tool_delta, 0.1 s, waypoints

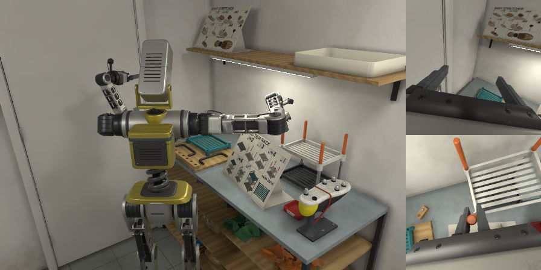R 423 613 1531, 42 87 26, 52 0 -86, 15. L -420 339 1735, 47 7 88, 88 7 -47, 110. Base. Camera 914, -1 38 92, 100 3 0

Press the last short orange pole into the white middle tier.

R498500503500500500485 L500500501 B500500500
